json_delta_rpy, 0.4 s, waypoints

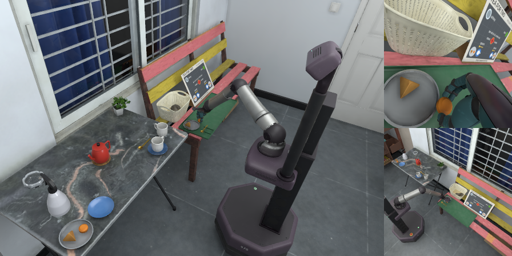R 643 -350 557, -1 0 -100, 69 -72 0, 30, tips 15 23 124, 24 68 126, 6 68 126, -10 41 58, -21 40 53. Base. Camera -5 1182 1771, 33 -71 -62, -88 -47 7

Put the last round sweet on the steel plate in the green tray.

{"arm": {"position": {"x": 24.7, "y": 25.7, "z": 5.6}, "rotation": {"roll": 0.1, "pitch": 0.0, "yaw": 1.2}, "grip": 0.16, "thumb": {"thumb_x": 0.0, "thumb_y": 9.0, "thumb_z": -2.0}, "index": {"index_x": -0.8, "index_y": -5.0, "index_z": -1.1}, "middle": {"middle_x": -0.1, "middle_y": -3.9, "middle_z": -1.0}, "ring": {"ring_x": -0.5, "ring_y": 0.8, "ring_z": -1.6}, "little": {"little_x": -0.2, "little_y": 1.6, "little_z": -1.9}}, "base": {"forward": 0.0, "left": 0.1, "turn_left": 0.0}}
